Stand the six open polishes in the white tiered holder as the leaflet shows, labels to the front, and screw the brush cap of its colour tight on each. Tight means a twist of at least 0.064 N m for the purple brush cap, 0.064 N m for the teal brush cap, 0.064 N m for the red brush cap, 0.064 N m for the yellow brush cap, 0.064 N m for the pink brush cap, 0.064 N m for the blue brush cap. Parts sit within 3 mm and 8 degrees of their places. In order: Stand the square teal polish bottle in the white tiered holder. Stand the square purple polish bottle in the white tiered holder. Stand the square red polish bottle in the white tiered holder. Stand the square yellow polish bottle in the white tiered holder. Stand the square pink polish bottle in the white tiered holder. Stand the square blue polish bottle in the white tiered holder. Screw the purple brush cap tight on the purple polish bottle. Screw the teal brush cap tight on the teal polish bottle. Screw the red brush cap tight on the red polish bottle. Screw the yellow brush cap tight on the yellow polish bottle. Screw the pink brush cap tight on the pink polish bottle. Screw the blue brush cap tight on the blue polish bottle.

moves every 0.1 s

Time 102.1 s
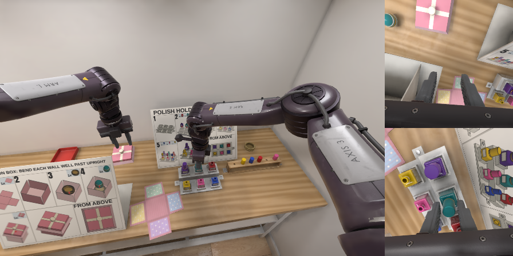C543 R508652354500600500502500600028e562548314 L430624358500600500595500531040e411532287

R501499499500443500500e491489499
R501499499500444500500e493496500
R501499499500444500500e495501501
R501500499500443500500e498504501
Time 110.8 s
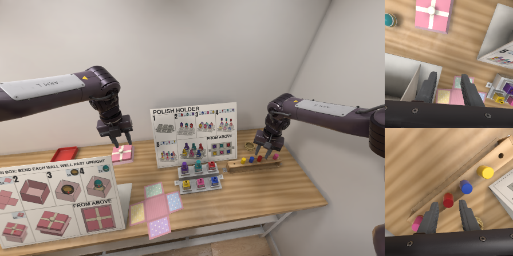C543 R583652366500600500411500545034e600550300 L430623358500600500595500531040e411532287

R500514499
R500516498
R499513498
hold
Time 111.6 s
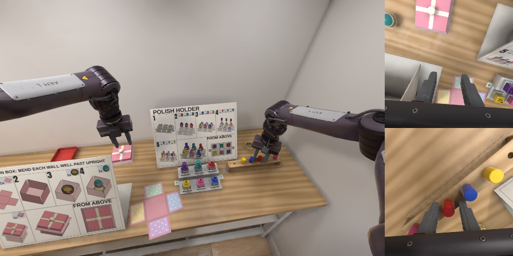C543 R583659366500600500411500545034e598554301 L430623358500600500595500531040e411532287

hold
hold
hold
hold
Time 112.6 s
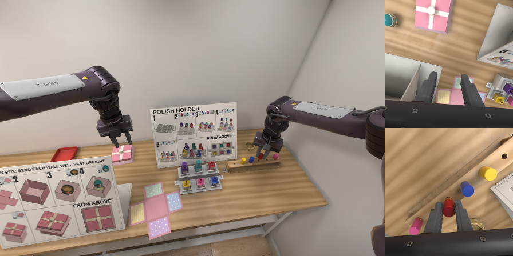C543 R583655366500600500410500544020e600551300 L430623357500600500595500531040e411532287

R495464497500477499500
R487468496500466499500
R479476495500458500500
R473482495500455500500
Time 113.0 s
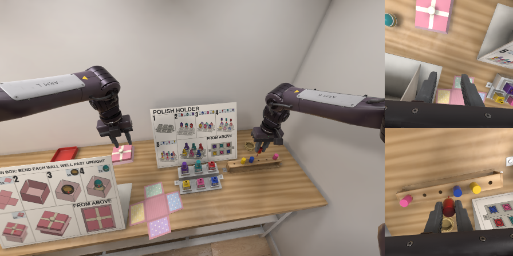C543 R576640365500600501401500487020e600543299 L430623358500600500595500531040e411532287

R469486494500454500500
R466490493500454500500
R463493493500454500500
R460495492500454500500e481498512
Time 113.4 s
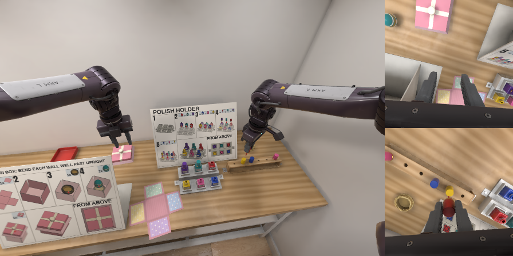C543 R561637363500600500433500425020e596538301 L430623358500600500595500531040e411532287

R459497492500454500500e481501512
R458499492500454500500
R457499492500454500500
R458500492500454500500e473499512
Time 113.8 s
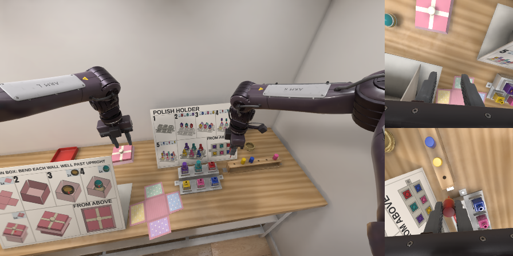C543 R544637360500600500490500401020e587537306 L430624358500600500595500531040e411532287

R460501492500455500500e473503512
R462502492500456500500
R464503493500458500500
R474504494500467500500
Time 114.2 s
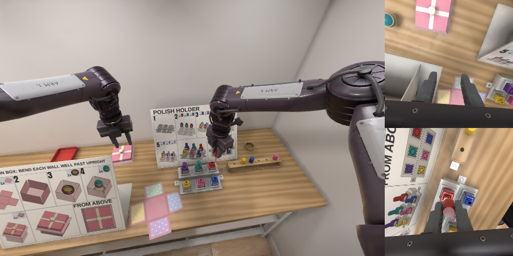C543 R526638357501600500560500420020e576536310 L430623358500600500595500531040e411532287

R485504496500477501500
R494503498500488501500
hold
hold
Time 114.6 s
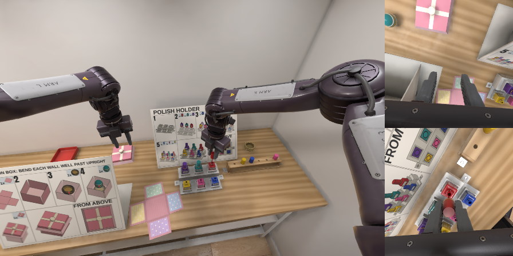C543 R523640356500600500572500430020e573536311 L430623358500600500595500531040e411532287

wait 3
R501499499
hold
hold
R501499498
hold
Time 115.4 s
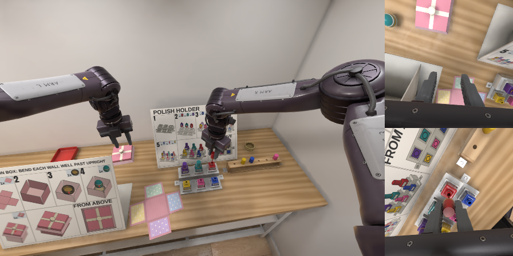C543 R523640356500600500571500430020e573536310 L430623358500600500595500531040e411532287

hold
R500506499
R500513499
R501517499
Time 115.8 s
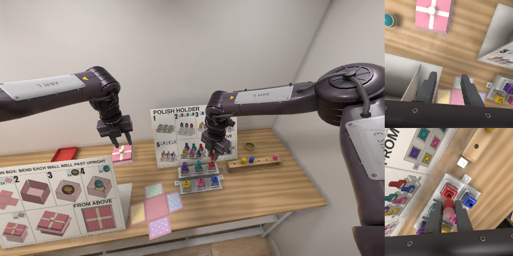C543 R523644356500600500571500430020e573537311 L430623358500600500595500531040e411532287

R501518498
R500515498
R500511499
R501508499
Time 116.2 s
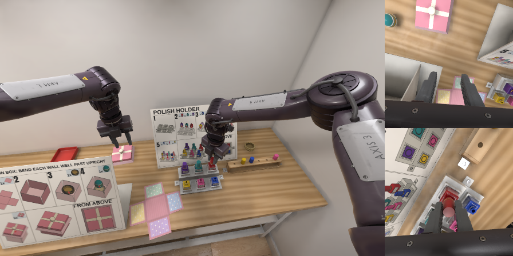C543 R523649356500600500571500430020e571541312 L430623357500600500595500531040e411532287

R500507498500502500500
R500504499500516500500
R500500499500532500500
R501500499500545500500
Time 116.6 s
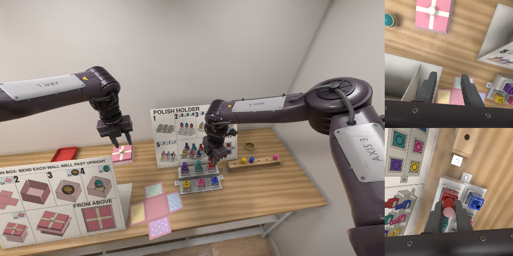C543 R523651356500600500544500410020e572544312 L430623358500600500595500531040e411532287

R500500499500552500500
R500500499500555500500
R500500499500556500500
R500500498500555500500
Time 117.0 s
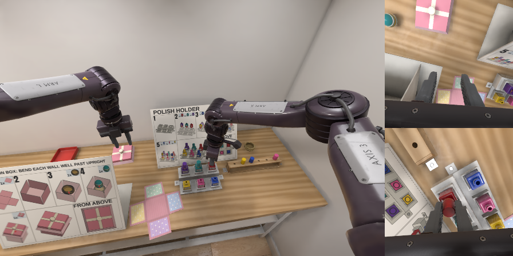C543 R523652356500600499462500408020e574551312 L430623358500600500595500531040e411532287

R501500498501555500500
R501500499500555500500
R501500499500556500500e497507502
R501500499500556500500e497503501
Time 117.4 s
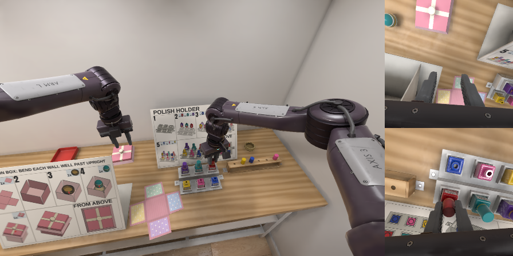C543 R523652356500600500405500468020e576555312 L430623358500600500595500531040e411532287

R501500499500555500500e497502501
R501500498500555500500e497502502
R501500498500556499500e496503501
R501500498500556499500e495504502
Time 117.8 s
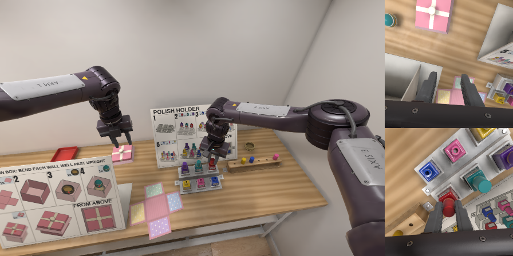C543 R524651356500600500414500550020e577555312 L430623358500600500595500531040e411532287

R501500498500555500500e496501502
R501500498500555500500e497501500
R501500498499556500500e495502502
R501500498499556500500e495503502
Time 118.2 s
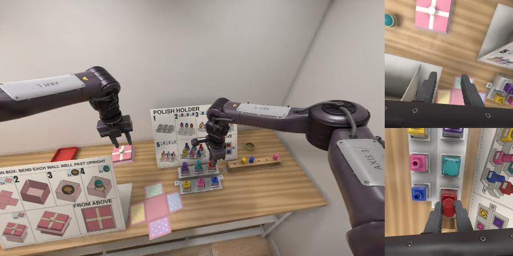C543 R524651356499600500481500598020e577555312 L430623358500600500595500531040e411532287

R500500498500555500500e496501501
R500500498500555500500e495501502
R500500498499556500500e494502502
R500500498499556500500e495503501
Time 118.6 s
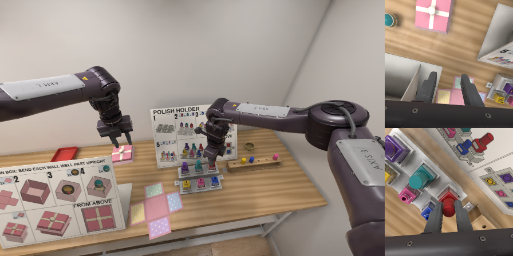C543 R524652356500600500562500579020e577556312 L430623358500600500595500531040e411532287

R500500498500555500500e495501502
R500500498500555500500
R500500498500554500500e497508500
R501500499500549501500
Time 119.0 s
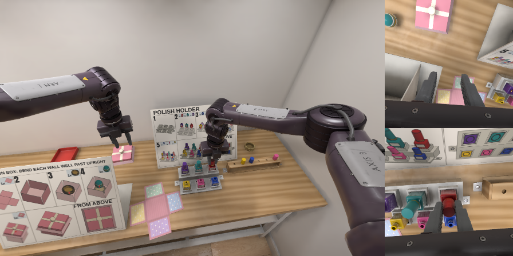C543 R523652356500600501599499517020e577558312 L430624357500600500595500531040e411532287

R501500499500540500514
R500500498500523500508
hold
hold
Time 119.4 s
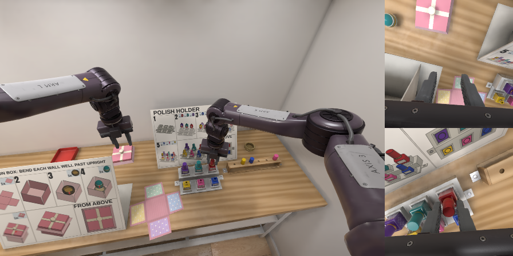C543 R524653356500600501598500479025e578561311 L430624357500600500595500531040e411532287

hold
hold
R500499499500497500500
R500499499500483500500
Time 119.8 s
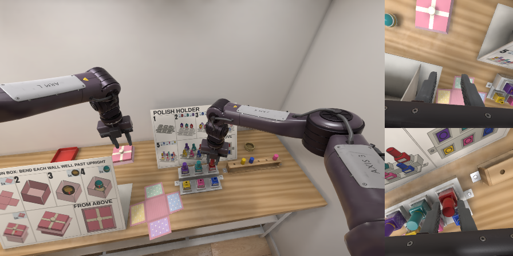C543 R523653356500600500599500485028e578561311 L430624358500600500595500531040e411532287

R500499499500467500500e493486503
R500499499500454500500
R500498499500446500500e492484504
R501498498500444500500
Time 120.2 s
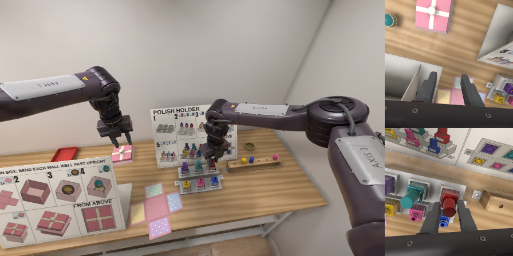C543 R523652356500600500589500545028e576554312 L430623358500600500595500531040e411532287

R501498499500443500500
R500499499500443500500
R500500499500443500500
R500499499500443500500
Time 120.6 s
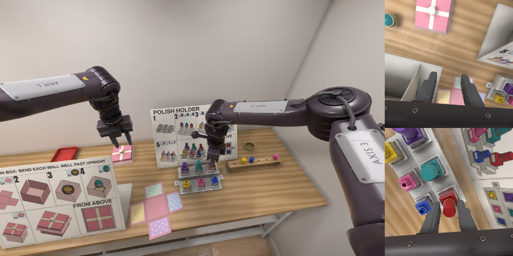C543 R523652356500600500512500599028e574549312 L430623358500600500595500531040e411532287

R500499499500443500500
R500499499500444500500
R501499498500443500500e494496501
R501499498500443500500e497503501
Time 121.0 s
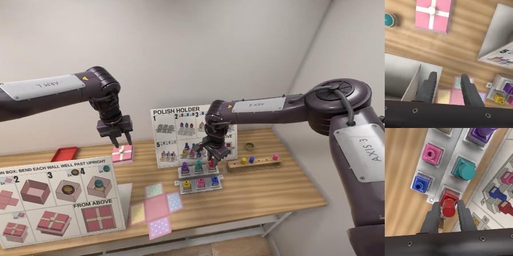C543 R524652356500600500431500573028e572545312 L430624358500600500595500531040e411532287

R500499498500443500500
R500499499500443500500e496501501
R500499499501443500500e497503501
R501500499500443500500e496501501
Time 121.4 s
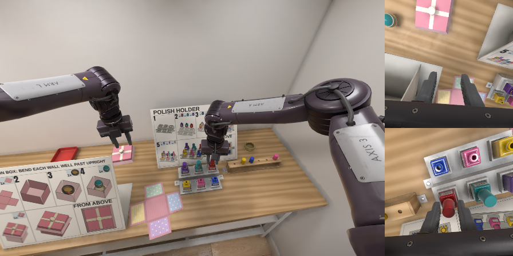C543 R524652356500600500400500494028e572545312 L430624357500600500595500531040e411532287

R501499499500443500500e496501501
R500499499500443501500e497504501
R500499498500445501500e496502501
R501499498500451500500e497503501
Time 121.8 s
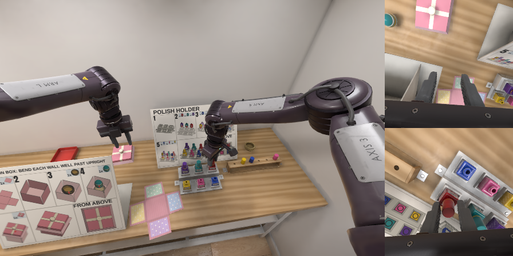C543 R523652356500600500439500421028e572544312 L430623357500600500595500531040e411532287

R500499499500459500472
R500499499500477500500
hold
R501499499500499500500
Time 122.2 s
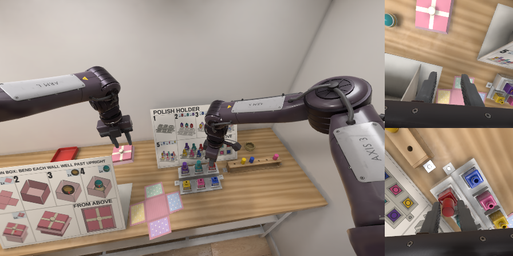C543 R523652356500600500464500407028e572544312 L430623358500600500595500531040e411532287

hold
hold
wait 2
R500500498500517500500
R500500498501535500500
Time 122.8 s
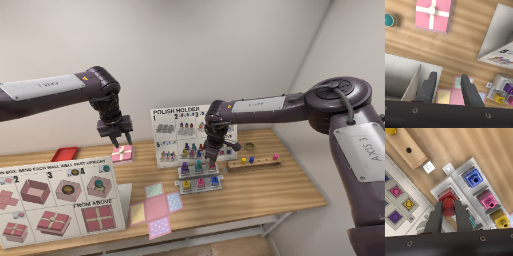C543 R524652356500600500454500411020e572545313 L430623358500600500595500531040e411532287

R500500498500547500500
R500500499500553500500
R501500499500556500500
R501500498500557500500
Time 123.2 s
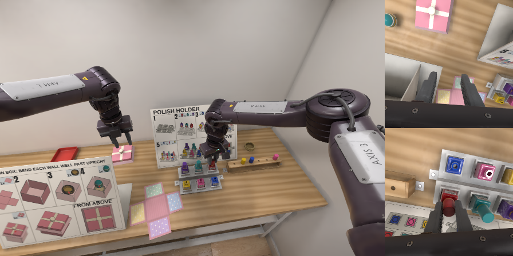C543 R523652356500600500405500469020e575551312 L430623358500600500595500531040e411532287

R501500498500557500500e501513501
R501500498500557500500
R501500498500557500500
R501500498499557500500e496506502
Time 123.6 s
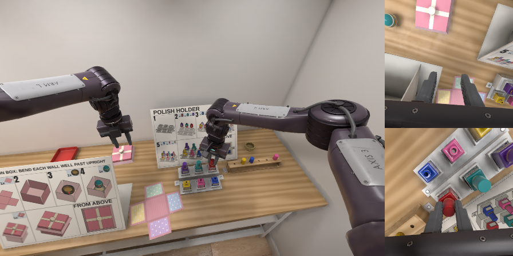C543 R524652356500600501410499544020e578556311 L430624357500600500595500531040e411532287

R500500498499557500500e493500503
R500500498499556499500e493499501
R500500498499556499500e493501501
R500500498500557500500e496502501
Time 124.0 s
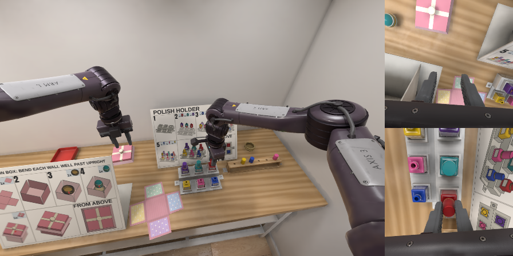C543 R523653356500600500486500599020e577556312 L430624357500600500595500531040e411532287

R500500498500557500500e496502501
R501500498499557500500e495504502
R500500498499557500500e494501502
R500500498500557500500e496501501
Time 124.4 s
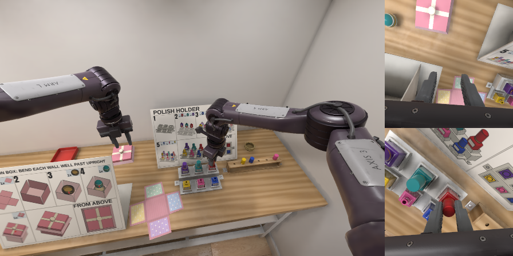C543 R524652356500600500559500581020e577556312 L430624358500600500595500531040e411532287

R500500498500557500500e495501502
R500500498500556501500
R500500499500550501500e499509500
R500500499500541501500
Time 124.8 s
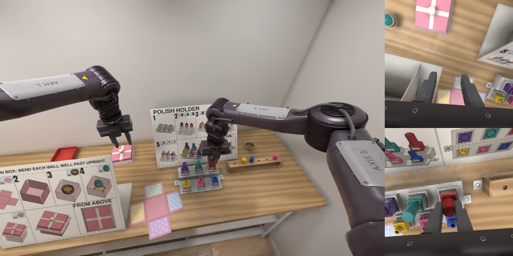C543 R523652356500600500600500501020e577557312 L430623357500600500595500531040e411532287

R500500498500525500500
hold
hold
hold
R500499499500501500515
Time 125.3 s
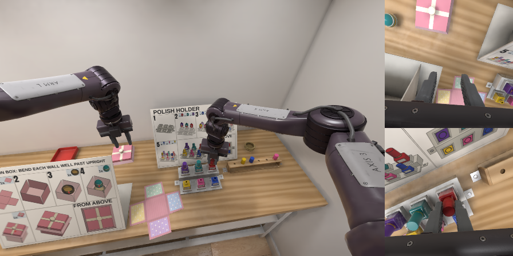C543 R523652356500600500598500480020e578559312 L430623358500600500595500531040e411532287

R500499499500501500514
hold
hold
hold
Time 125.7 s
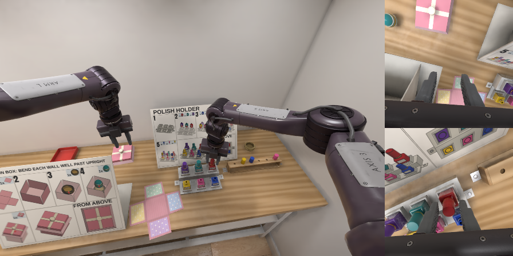C543 R523652356500600500598500479034e578559311 L430623358500600500595500531040e411532287

hold
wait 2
R501488499
R502477499500497500500e499484502
R509478500500480500500e502476500
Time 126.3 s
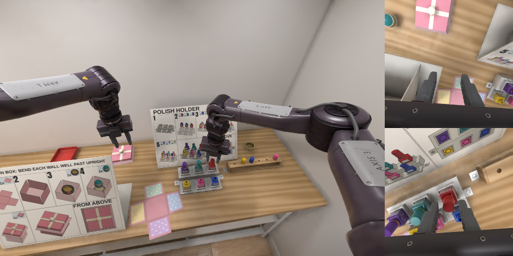C543 R524647356500600500598500481034e578555311 L430623357500600500595500531040e411532287

R517486501500462500500e504474498
R524492503500453500500e505476497
R527495504500451500500e507482496
R529497504500451500500e511492495
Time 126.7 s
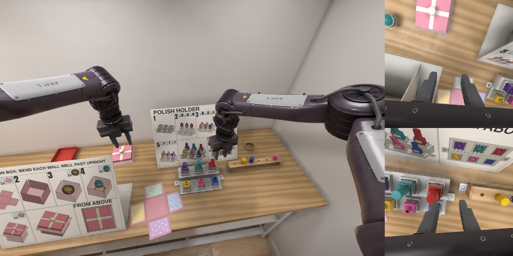C543 R533644358500600500589500545034e583545309 L430623358500600500595500531040e411532287

R530499503500451500500e510494495
R531499504500451500500
R530499504500450500500
R529501504500450500500e508500496
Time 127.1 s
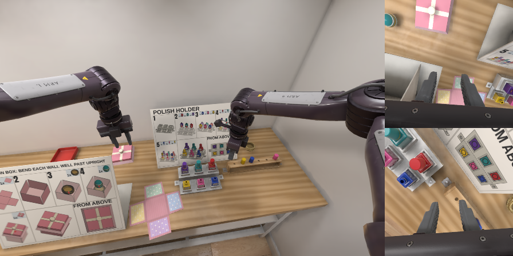C543 R546643360500600500533500594034e588541306 L430623358500600500595500531040e411532287

R528503504500451500500e508506497
R525505503500451499500e507509498
R522507503501451500500e507511498
R519511501500451500500e504509499
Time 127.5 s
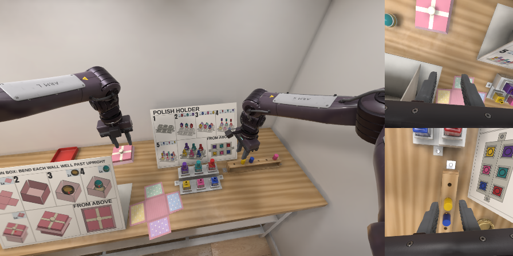C543 R558646362500600500460500591034e593545304 L430624358500600500595500531040e411532287

R515513501500453500500e500509501
R508512500501463500500e496507503
R504511499501475500500e496508503
R501505499500487500500e496506503
